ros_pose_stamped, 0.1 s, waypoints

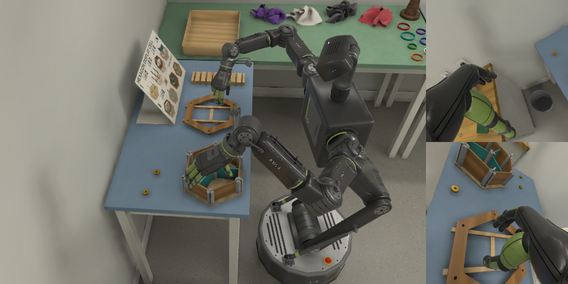R 409 -346 976, -2 -1 -100, 56 83 -2, 58, tips 15 10 125, 24 83 125, 7 83 126, -10 40 66, -21 39 60. L 523 339 1287, -1 0 -100, -100 0 1, 96, tips 15 12 123, 21 -106 124, 4 -106 125, -13 -107 122, -28 -104 102. Base. Camera 549 1027 2207, -4 -67 -75, -100 9 -3
right_pose: {position: {x: 0.4092, y: -0.3457, z: 0.9763}, orientation: {x: -0.290, y: -0.957, z: 0.008, w: 0.008}}
right_gripper: {position: 0.0575}
right_thumb: {thumb_x: 0.0150, thumb_y: 0.0103, thumb_z: 0.1248}
right_index: {index_x: 0.0239, index_y: 0.0831, index_z: 0.1253}
right_middle: {middle_x: 0.0067, middle_y: 0.0826, middle_z: 0.1255}
right_ring: {ring_x: -0.0097, ring_y: 0.0403, ring_z: 0.0661}
right_little: {little_x: -0.0211, little_y: 0.0393, little_z: 0.0596}
left_pose: {position: {x: 0.5230, y: 0.3395, z: 1.2870}, orientation: {x: 0.707, y: -0.707, z: -0.005, w: 0.004}}
left_gripper: {position: 0.0960}
left_thumb: {thumb_x: 0.0151, thumb_y: 0.0120, thumb_z: 0.1231}
left_index: {index_x: 0.0211, index_y: -0.1057, index_z: 0.1242}
left_middle: {middle_x: 0.0040, middle_y: -0.1062, middle_z: 0.1253}
left_ring: {ring_x: -0.0125, ring_y: -0.1069, ring_z: 0.1215}
left_little: {little_x: -0.0281, little_y: -0.1044, little_z: 0.1022}
base: {forward: 0.0000, left: 0.0000, turn_left: 0.000}

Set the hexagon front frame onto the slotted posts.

right_pose: {position: {x: 0.4037, y: -0.4055, z: 0.9663}, orientation: {x: -0.294, y: -0.956, z: 0.011, w: 0.009}}
right_thumb: {thumb_x: 0.0151, thumb_y: 0.0096, thumb_z: 0.1246}
right_index: {index_x: 0.0238, index_y: 0.0833, index_z: 0.1251}
right_middle: {middle_x: 0.0067, middle_y: 0.0825, middle_z: 0.1255}
right_ring: {ring_x: -0.0097, ring_y: 0.0404, ring_z: 0.0663}
right_little: {little_x: -0.0216, little_y: 0.0393, little_z: 0.0593}
left_pose: {position: {x: 0.5231, y: 0.3400, z: 1.2865}, orientation: {x: 0.707, y: -0.707, z: 0.000, w: 0.000}}
base: {forward: 0.0008, left: 0.0000, turn_left: 0.000}
